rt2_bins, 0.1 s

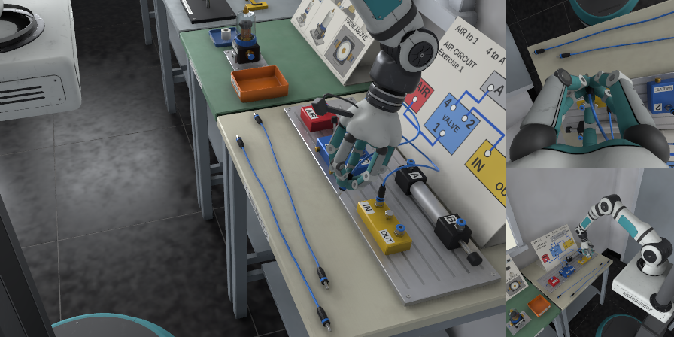R 578 -119 143, -33 -9 -94, 87 35 -34, 6, tips 0 -12 144, 10 -4 142, 6 8 143, -6 9 143, -11 -3 143. Base. Camera 206 -770 771, 22 74 -64, 96 -29 0

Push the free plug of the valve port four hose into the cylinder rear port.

0 141 141 130 132 117 129 213 128 128 127 128 129 129 127 129 129 128 128 128 128 127 127 128 128 128
